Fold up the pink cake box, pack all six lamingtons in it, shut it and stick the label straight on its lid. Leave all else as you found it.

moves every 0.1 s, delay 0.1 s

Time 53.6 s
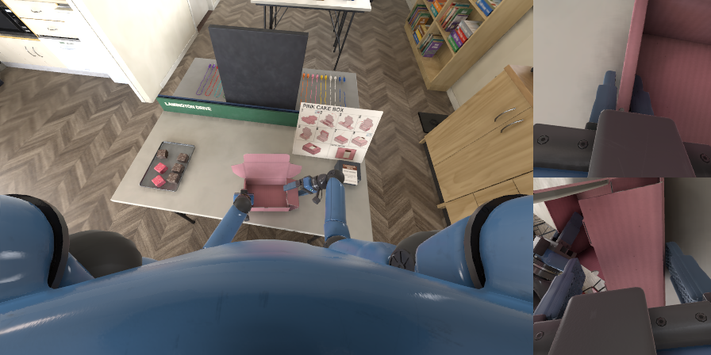C563 R530710338423564501564577500094e558651262 L471727341492584554600509500016e443652241 E500563

hold
R499501501500499500460
R499502501499499500460
R499502501499500500460
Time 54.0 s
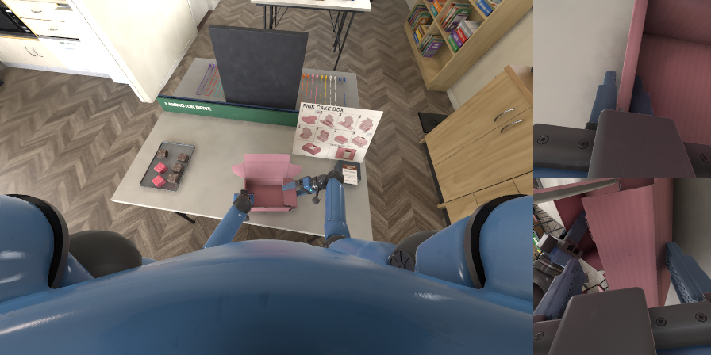C563 R529710338421562501562579500094e558651263 L471727341492584554600509500016e443652241 E500563

hold
hold
R500500502500500500460
R500500502500500500472
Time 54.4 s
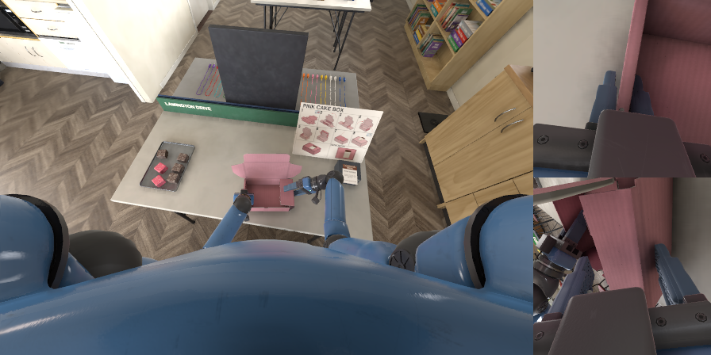C563 R529710337421562500562579499071e558651263 L471727340492584554600509500016e443652241 E500563

R500500501
hold
hold
hold
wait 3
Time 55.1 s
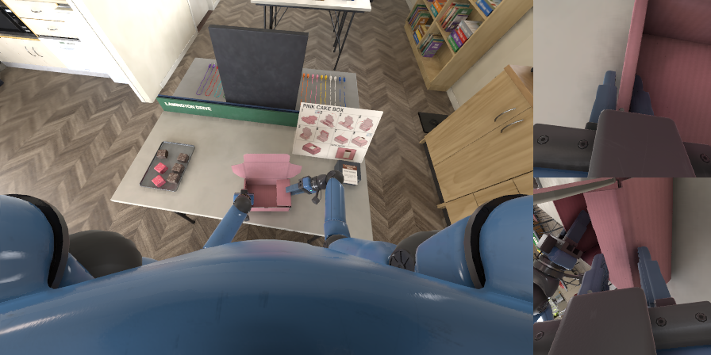C563 R529710338421562501562579500036e558651263 L471727341492584554600509500016e443652241 E500563

R499502502
hold
hold
hold
R498504502502502494500
